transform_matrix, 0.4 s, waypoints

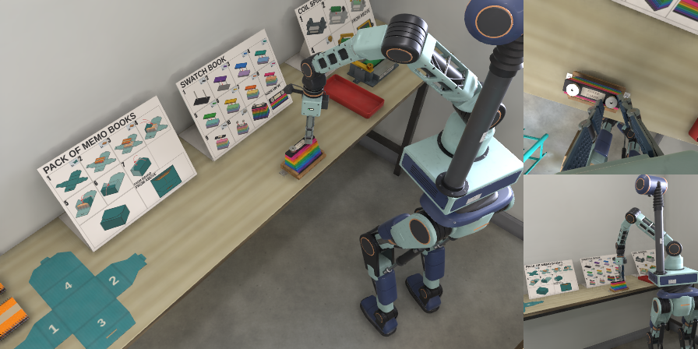R 372 322 97, -1 1 -100, 81 -58 -1, 33. Base. Camera -642 998 1292, 59 -29 -76, -45 -89 -1
matrix: 0.580 0.814 -0.008 0.372 0.814 -0.580 0.006 0.322 0.000 -0.009 -1.000 0.097; gripper: 0.033
base: 0.000 0.000 0.000

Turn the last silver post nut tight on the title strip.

matrix: -0.270 0.963 -0.006 0.373 0.963 0.270 0.012 0.323 0.013 -0.002 -1.000 0.096; gripper: 0.034
